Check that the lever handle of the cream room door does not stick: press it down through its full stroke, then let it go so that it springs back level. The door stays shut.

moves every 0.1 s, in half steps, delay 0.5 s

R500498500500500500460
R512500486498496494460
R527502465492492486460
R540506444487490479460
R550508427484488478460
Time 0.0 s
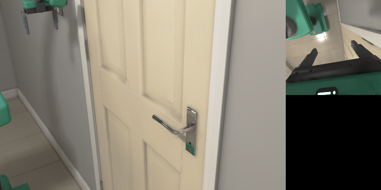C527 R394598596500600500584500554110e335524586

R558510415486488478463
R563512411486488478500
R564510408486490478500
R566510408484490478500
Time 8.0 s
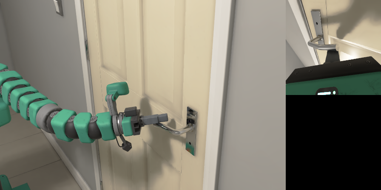C527 R519628469599487497505518598000e407637509

hold
hold
R465500495500500500540
R436496492500500500540
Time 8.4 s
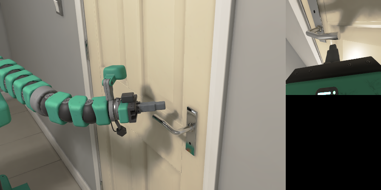C527 R517620468600492497504512599000e405626509

R443494493500500500540
R470500495501500502540
R477500497500500500540
R476498499500500500540
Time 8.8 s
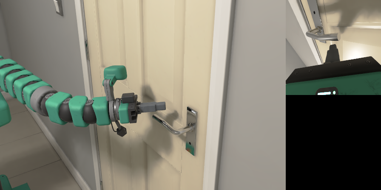C527 R516621468600492497504512599000e405626509

R478498498500500500540
R477496497500500500530
R478498498
R475498491
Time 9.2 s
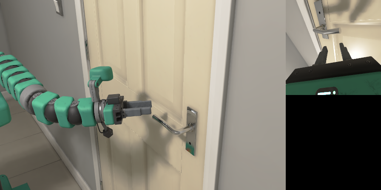C527 R505620466600492496505512599069e397625512

R476498490500502500500e476456488
R477496497e467432483
R468490502e457424475
R466494501e452436468
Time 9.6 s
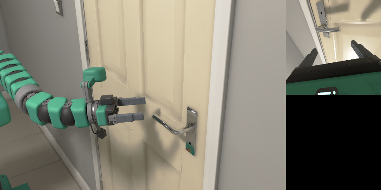C527 R501620466600492496505512599110e395624513

R464498496e451454466
R464500498e455464465
R464494496500498500500e454468463
R463494494e454472463
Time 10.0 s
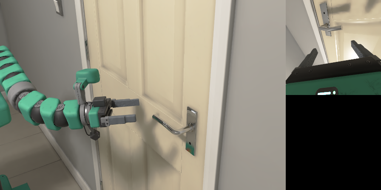C527 R494620464599491495506512599110e387614510

R460496493e453476465
R474496496e468484476
R490498498e489494489
hold
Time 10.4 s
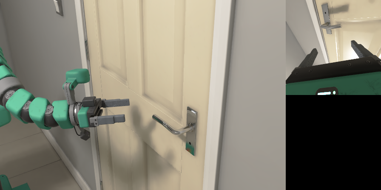C527 R487621464600492495506512599110e380607505

R497498499
hold
hold
hold
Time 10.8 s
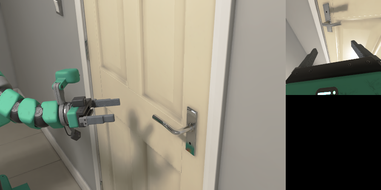C527 R481620463600491496505512599110e370602499

hold
hold
hold
hold
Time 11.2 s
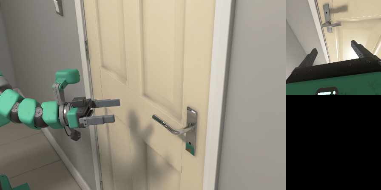C527 R481620463600492496505512599110e370602499

hold
hold
hold
hold
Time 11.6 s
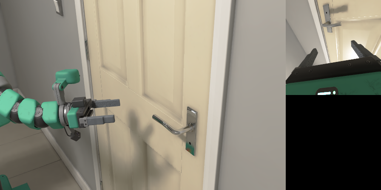C527 R481620463600492496505512599110e370602499

hold
hold
hold
hold
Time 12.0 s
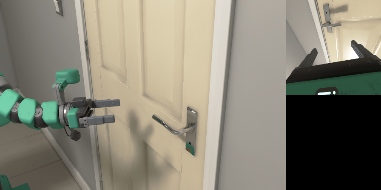C527 R481620463600492496505512599110e370602499

hold
hold
hold
hold
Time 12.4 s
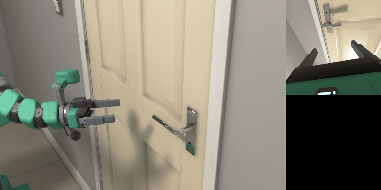C527 R481620463600492496505512599110e370602499

done
